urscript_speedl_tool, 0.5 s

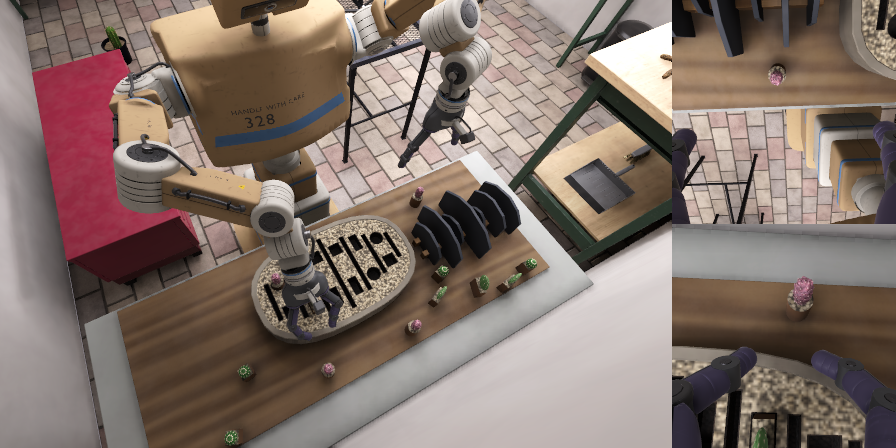R -15 759 145, 25 83 -50, -89 -1 -46, 40, tips 0 -28 146, 0 28 147. L 235 635 524, 0 100 0, -89 0 -46, 126, tips 0 75 146, 0 -74 147. Base. Camera 872, 2 89 46, 100 -3 0

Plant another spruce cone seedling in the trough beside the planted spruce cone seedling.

speedl(in_tool([0.106, 0.033, 0.077, 0.02, 0.00, 0.01]), a=5) # right
rq_move(174) # right
set_thumb([0.000, 0.000, 0.000]) # right
set_index([0.000, 0.000, 0.000]) # right
speedl(in_tool([0.000, 0.000, 0.000, 0.00, 0.00, 0.00]), a=5) # left
rq_move(0) # left
set_thumb([0.000, 0.000, 0.000]) # left
set_index([0.000, 0.000, 0.000]) # left
set_base([0.000, 0.000, 0.000])
